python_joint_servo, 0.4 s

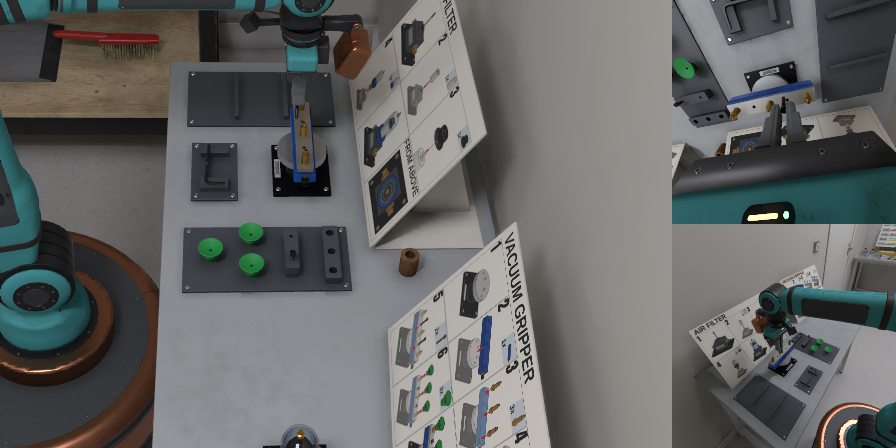R joints -5 -12 107 0 85 8, 534 38 155, -1 -1 -100, 6 100 -1, 8. Camera 343 -1339 1370, 13 66 -74, 99 -12 7
arm.servo_j([-0.084, -0.203, 1.859, -0.008, 1.490, 0.140])
arm.gripper.move(0.008)

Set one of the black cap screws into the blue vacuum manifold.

arm.servo_j([-0.089, -0.187, 1.848, -0.004, 1.484, 0.146])
arm.gripper.move(0.000)
